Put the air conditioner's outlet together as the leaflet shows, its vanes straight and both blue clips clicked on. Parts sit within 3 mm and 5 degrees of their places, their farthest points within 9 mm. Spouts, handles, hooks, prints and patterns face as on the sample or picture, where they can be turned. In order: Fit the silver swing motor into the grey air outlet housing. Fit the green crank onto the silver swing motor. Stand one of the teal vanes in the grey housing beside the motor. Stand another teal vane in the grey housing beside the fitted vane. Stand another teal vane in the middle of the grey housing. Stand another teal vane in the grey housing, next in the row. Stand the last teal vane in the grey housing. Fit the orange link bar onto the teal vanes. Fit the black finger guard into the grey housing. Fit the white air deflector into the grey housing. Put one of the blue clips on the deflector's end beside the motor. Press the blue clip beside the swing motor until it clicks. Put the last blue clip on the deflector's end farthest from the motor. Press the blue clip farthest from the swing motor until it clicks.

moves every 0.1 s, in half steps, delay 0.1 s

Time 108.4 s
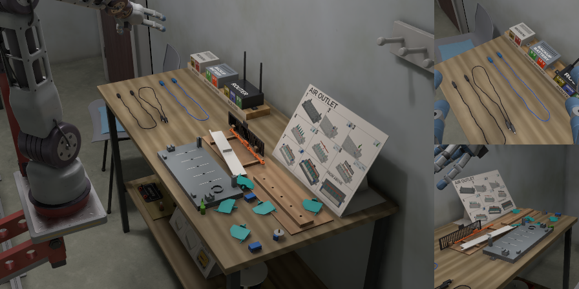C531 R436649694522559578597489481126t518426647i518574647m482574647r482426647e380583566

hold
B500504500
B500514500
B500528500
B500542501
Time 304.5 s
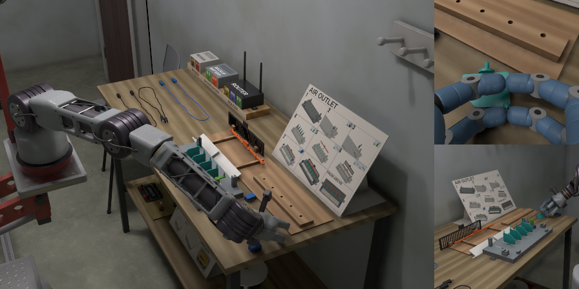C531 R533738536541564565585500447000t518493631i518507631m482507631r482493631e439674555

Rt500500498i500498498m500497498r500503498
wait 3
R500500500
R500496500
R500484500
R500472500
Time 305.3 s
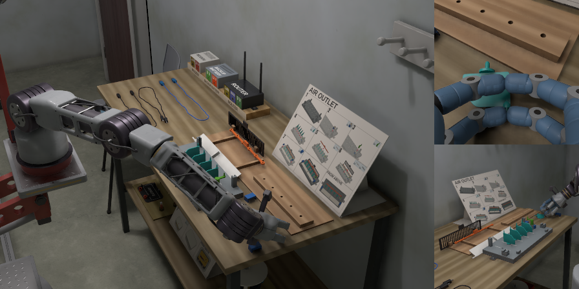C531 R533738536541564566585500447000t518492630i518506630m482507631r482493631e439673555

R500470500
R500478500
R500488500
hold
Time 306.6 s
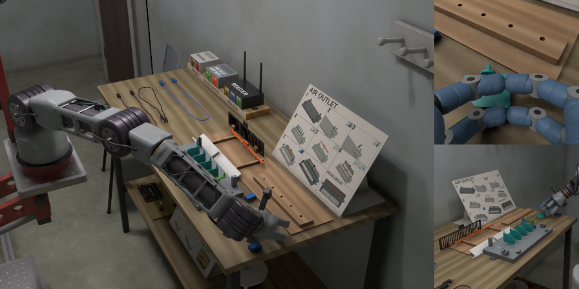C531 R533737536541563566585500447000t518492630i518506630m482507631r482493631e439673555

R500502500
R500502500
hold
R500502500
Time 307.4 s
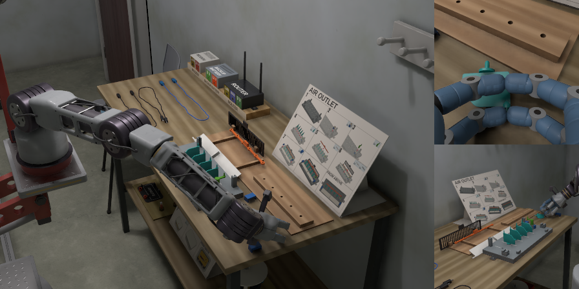C531 R534738536541564566585500447000t518492630i518506630m482507631r482493631e439674555

Rm500508501
Ri500505500r500495500
hold
Rm500502500
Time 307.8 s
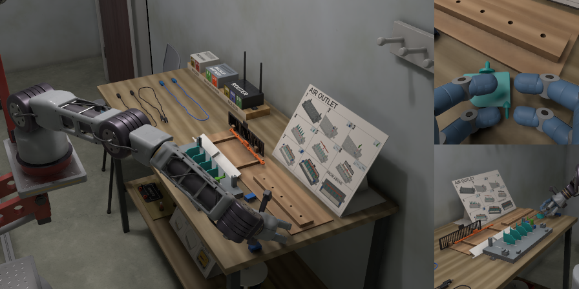C531 R533738536541563566585500447015t518484631i518515630m482515631r482485630e439674555

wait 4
R500502500t500501500m500499500
Ri500499500r500501500
R500504500
R500504500501502498500m500499500
hold
hold
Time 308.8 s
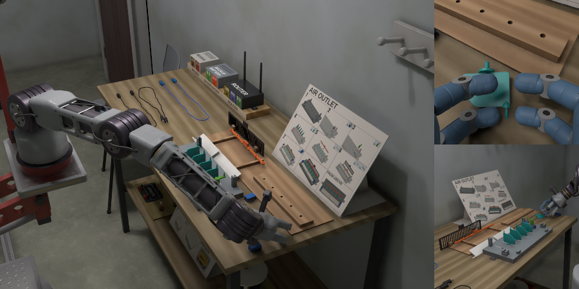C531 R534738536542563565585500447014t518485631i518515630m482516630r482485630e439673555

R499504502m500499501
hold
Rr500500501
hold
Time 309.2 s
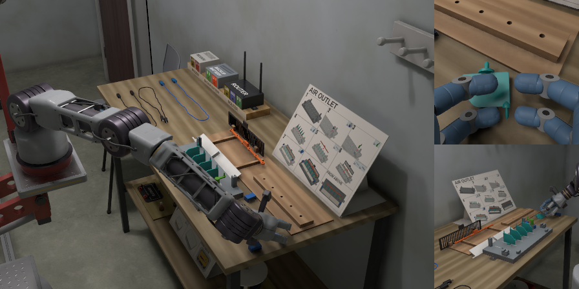C531 R534738536542563565584499446014t518485631i518515630m482515630r482485630e439672555

R499500502
R498500504
hold
R501502503
Rr500499500
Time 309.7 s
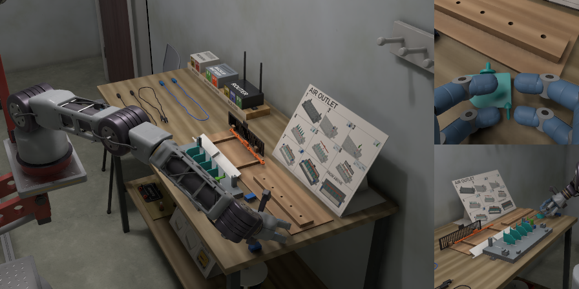C531 R533738537542563565584499446014t518485631i518515630m482514631r482485631e439672555

R500502500t500504500i500497500m500496500r500504500
Rt500505500i500495501m500495500r500505500
Rt500505500m500495500
Rt500504500i500495500m500495500r500505500
Rt500504500i500494500m500495500r500505500
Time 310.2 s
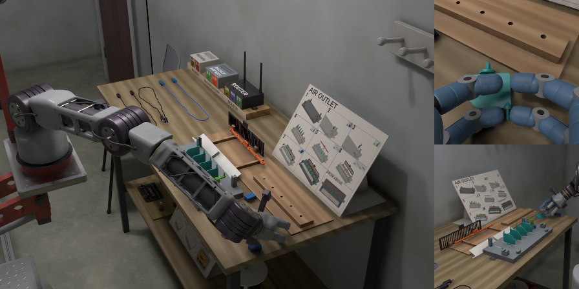C531 R533738537542563565584499446005t518490631i518511631m482510631r482490631e439672555

Rt500504500i500494500m500495500r500505500
Rt500504500m500501500r500499500
Rt500500499i500498499m500498499r500502499
Rt500500498i500498497m500497498r500503498
hold
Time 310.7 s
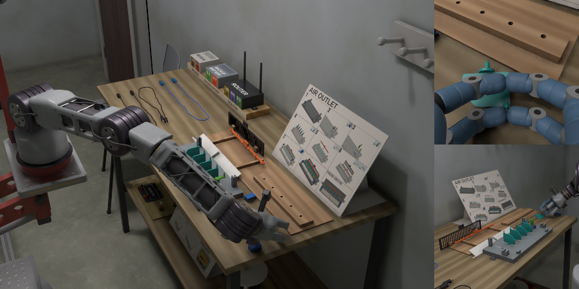C531 R533738537542563565584500446000t518492631i518506631m482507630r482492630e439672555

Rt500502498i500497497m500495498r500505498
Ri500497498
Ri500497499
hold
Rt500502500
hold
R500498500497500503500
R502494501493500506500
R501490503484500511500
R502488505475500518500
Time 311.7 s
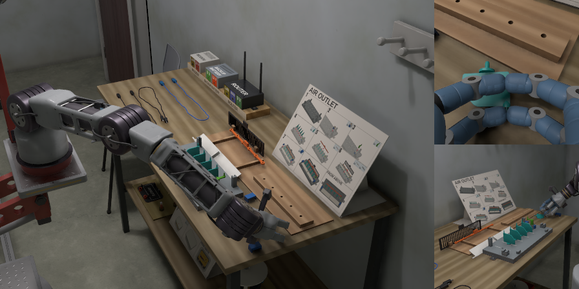C531 R533738537541565564584500446000t518493630i518506630m482507631r482492631e439671556

R505484509466500524500
R509484510459498530500
R510482511453492532500
R515484511452486531500
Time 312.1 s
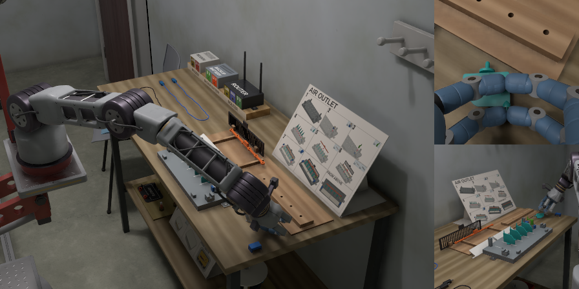C531 R534736538530583548584501446000t518493630i518506630m482507631r482492631e442662562

R518488514451482529500t500501499
R519490517451478527500
R517488521452476525500
R517492521451474522500
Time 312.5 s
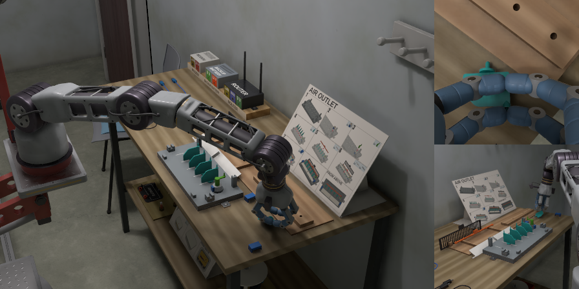C531 R536733540508598519590501456000t518493630i518506630m482507631r482492631e449663574

R516492524450474520500
R513492525449472517500
R510492528451470513500
R509494530450470511500
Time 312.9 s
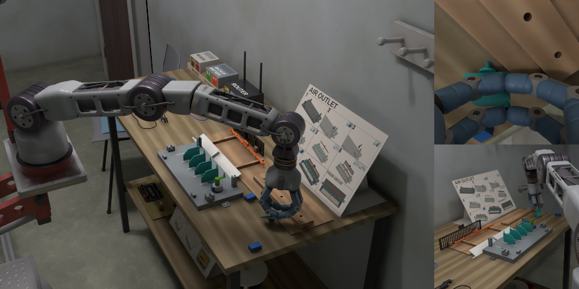C531 R539732543494599485596501473000t518493630i518506630m482507631r482492631e455661587

R506496531450470509500i500498499
R503498529449468506500
R499494528451466503500
R497492527454468500500
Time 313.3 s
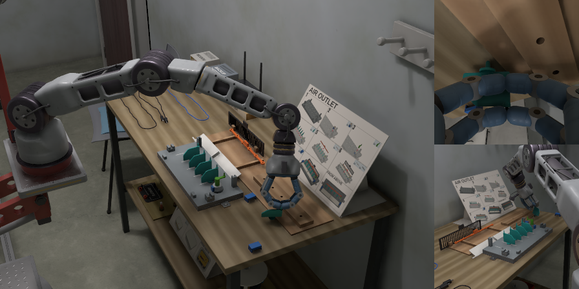C531 R540730548496587451600501493000t518493630i518506630m482507631r482492631e455649600

R496490524462472497500
R496492520469476495500
R496492514477484497500
R499496508486490498500
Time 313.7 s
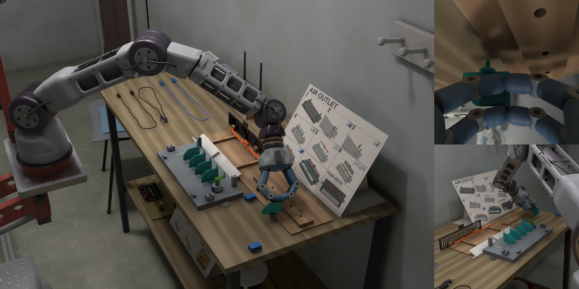C531 R540728552509570429599500513000t518493630i518506630m482507631r482492631e452639609

R499498502
R499498502498498499500
hold
R500500500
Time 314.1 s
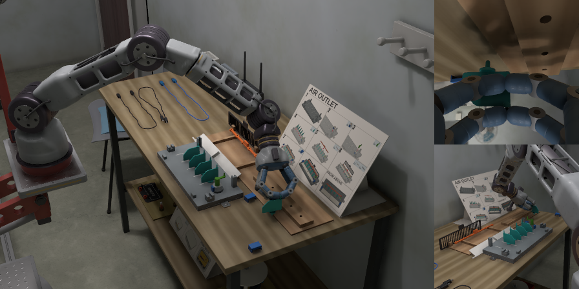C531 R540727553514565426598500518000t518493630i518506630m482507631r482492631e451637611

hold
hold
hold
R498486504
R497470512499498497500
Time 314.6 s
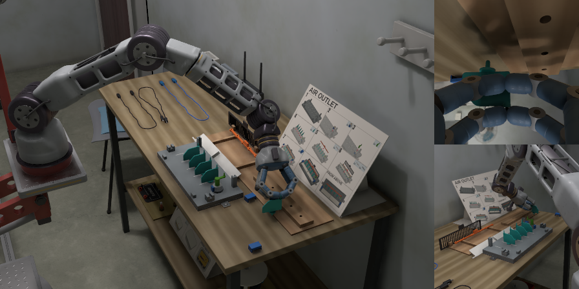C531 R540727553514565426598500518000t518493630i518506630m482507631r482492631e451637611

R492450538499496497500
R486442568501494498500
R477442594502494496500
R468452608502494494500
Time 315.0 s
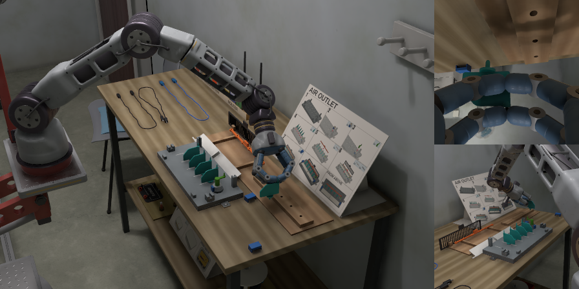C531 R538717563517565426598498521000t518493630i518506630m482507631r482492631e447630615

R460464618502496494500
R453470619502496494500
R447480617
R440484613503498497500
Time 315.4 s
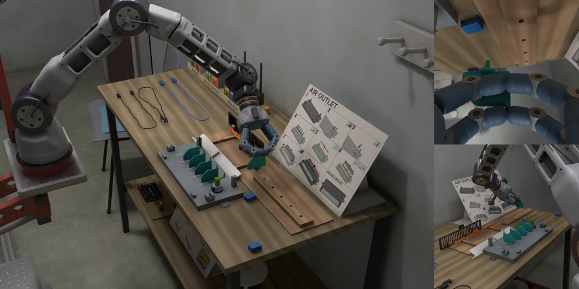C531 R529710586523565428597494525000t518493630i518506630m482507631r482492631e438618626

R433490610503498497500
R425492607503498497500
R420500600501496498500
R413502595
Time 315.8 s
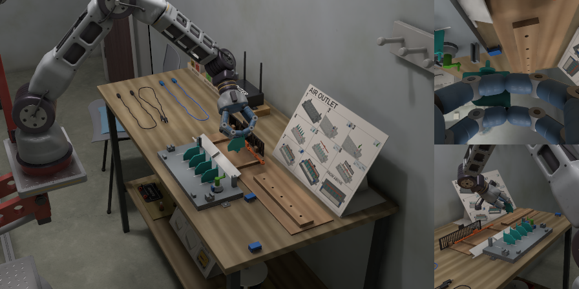C531 R515708608525566429596491526000t518493630i518506630m482507631r482492631e428609637

R407508588500496500500
R403514584499496502500
R396522575497496503500
R395532566495496507500
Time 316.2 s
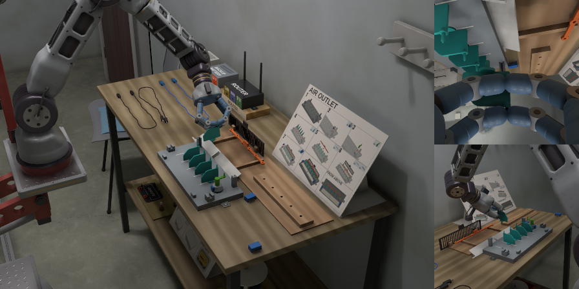C531 R495710626528565429595491530000t518493630i518506630m482507631r482493631e417603645

R404546550493494512500
R421556538491492516500
R448554523492494514500
R474542510493496510500
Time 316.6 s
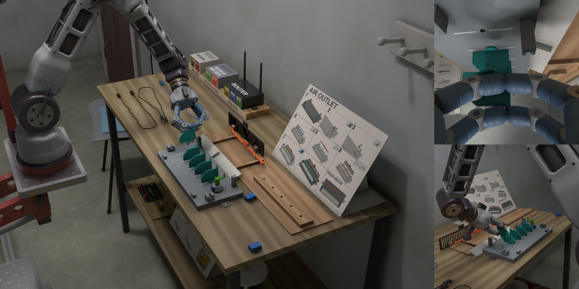C531 R477720635527563427594500535000t518493630i518506630m482507631r482493631e413602653

R493522501
hold
R502500501
hold
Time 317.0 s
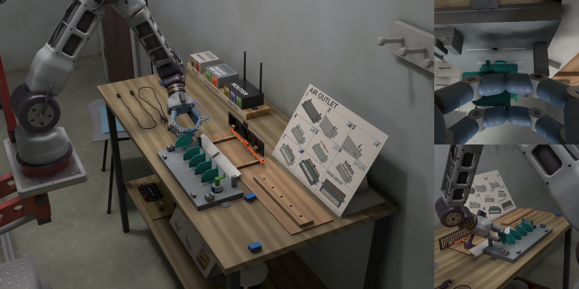C531 R475724636526562426593504536000t518493630i518506630m482507631r482493631e415605657

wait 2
R500502500
R501504503
R505508504499502497500
R506512507
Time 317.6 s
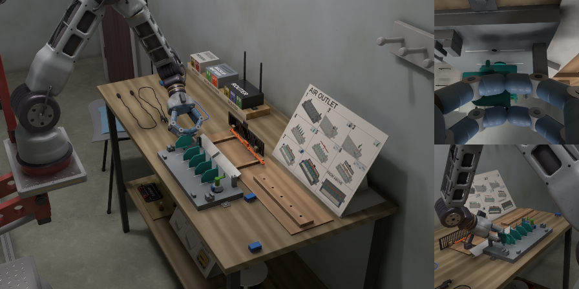C531 R475724636526562426593504535000t518493630i518506630m482507631r482493631e415605657

R507514505499500497500
R505512504
R502510501
R500510500
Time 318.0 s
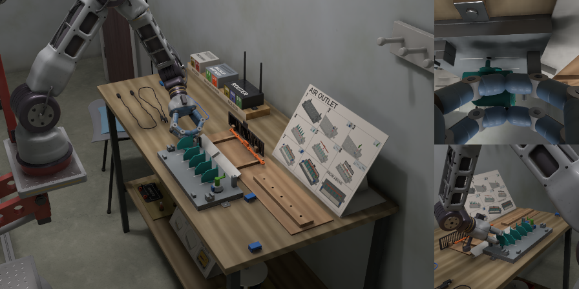C531 R476727637526561426594502535000t518493630i518506630m482507631r482493631e417607659

R500512500t500501499
R500514500
R500512500
R500508500
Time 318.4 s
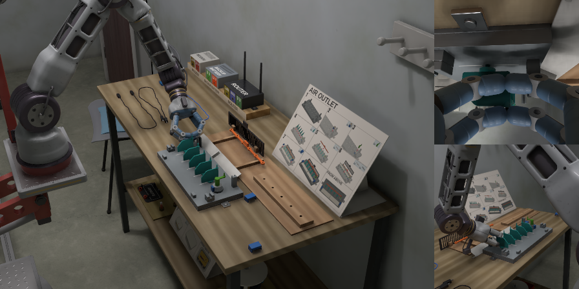C531 R476729637526561426594502535000t518493630i518506630m482507631r482493631e419609660

hold
hold
hold
Rt500500499i500499499m500497498r500503498
Rt500496500i500504500m500502499r500499499
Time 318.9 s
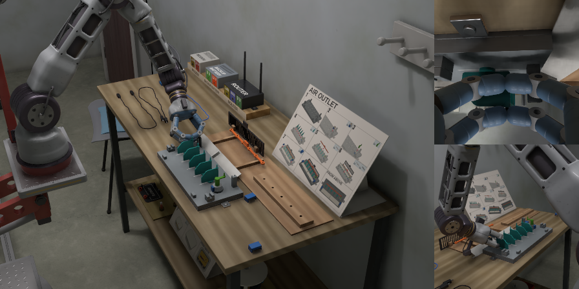C531 R476730637526561426594502535000t518493630i518506630m482507631r482493631e419609660

Rt500492501i500509501m500507500r500493500
Rt500491501i500511500m500509500r500492500
Rt500494500i500508500
Rt500498500r500496500
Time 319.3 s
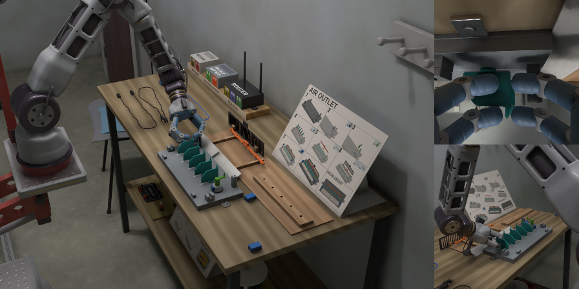C531 R476730637526561426594502535014t518484631i518514631m482513631r482487631e419609660

Ri500501500
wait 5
R500494500
R500486500
R500474500
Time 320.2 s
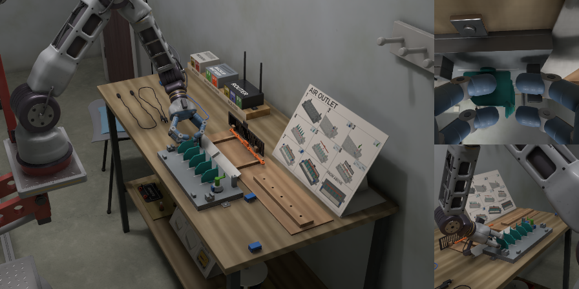C531 R476730637526561426594502535017t518484631i518516630m482516631r482484631e419609660

R500462500t500499500i500501500m500501500r500498500
R500454500t500495500i500505500m500505500r500495500
R503450499503504499500t500492500i500508500m500508500r500492500
R518458499517520492500t500492500i500508500m500508500r500492500
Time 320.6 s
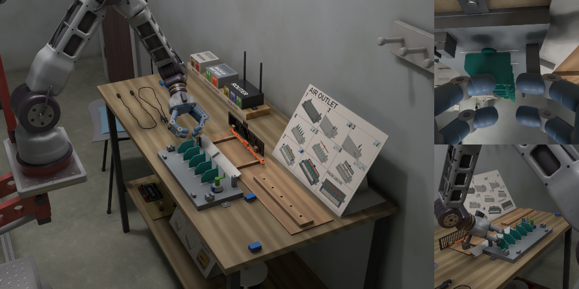C531 R476723637526561426594502535019t518482631i518517630m482517631r482483631e415605657

R535468500533536484500
R548482499542544479500
R551490498544546480500
R555498500544546480500
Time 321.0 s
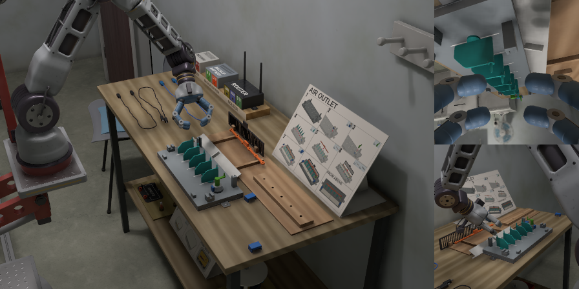C531 R482716637518573434598489514034t518475631i518525630m482525631r482475631e413601650

R557502499544546480500
R557506499544546480500
R555510498544546480500
R555512498544546478500
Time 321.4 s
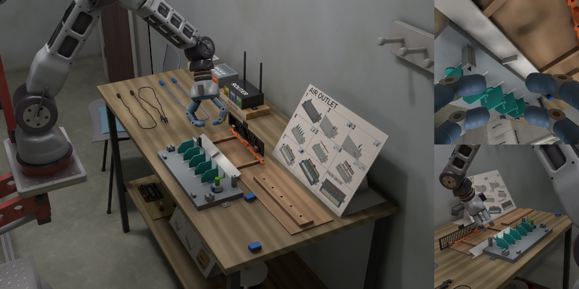C531 R493717638510588454595477477035t518474631i518525630m482525631r482475631e417602643

R555516498544546478500
R555516498544546480500
R555520498544544480500
R554524497544544480500
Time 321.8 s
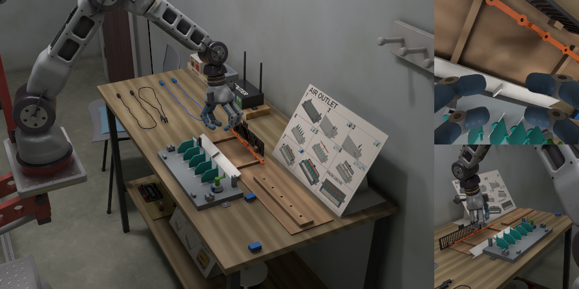C531 R504720639513597480577477441035t518474631i518525630m482525631r482475631e421604636

R551528498544546480500
R544532499542544479500
R537534501537538481500
R524528500528528486500
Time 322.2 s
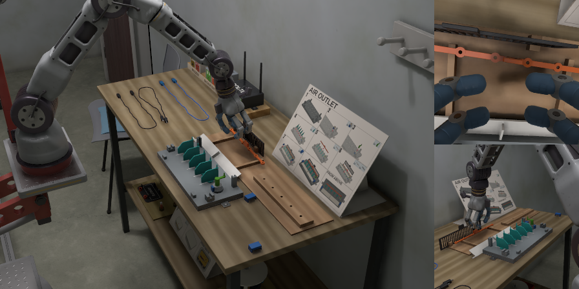C531 R515725639523597504552491415035t518474631i518525630m482525631r482475631e426607630

R513520499517518492500
R504510500509508495500
R502504501
hold
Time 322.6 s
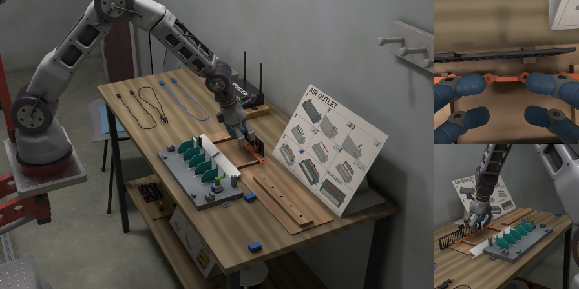C531 R519729639531594513539500408035t518474631i518525630m482525631r482475631e428608627

hold
hold
R499502502498500506500
R500502500494500513500
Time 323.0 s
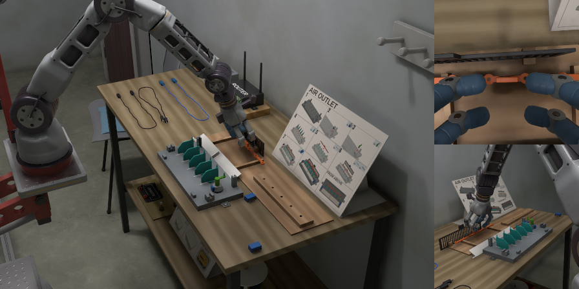C531 R519729639531594513539500408035t518474631i518525630m482525631r482475631e428608627

R500506500490500522500
R501506498489500530500
R502510501488500534500
R503510499486500533500
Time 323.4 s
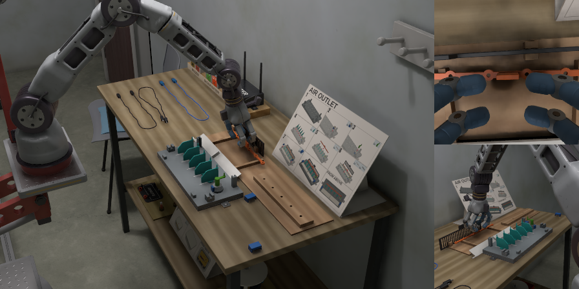C531 R519731639515599507539501408035t518474631i518525630m482525631r482475631e432612629

R501516498489500526500
R501522498494500515500
R498520499498500506500
R499514502
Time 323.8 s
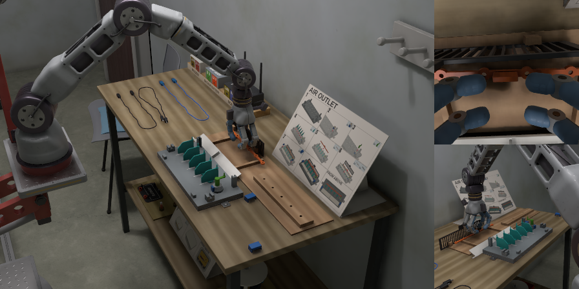C531 R518734639500600501539500408035t518474631i518525630m482525631r482475631e439619631

R500508500
hold
hold
Rt500504500i500498500m500498500r500502500
Rt500507500i500495500m500494500r500505500
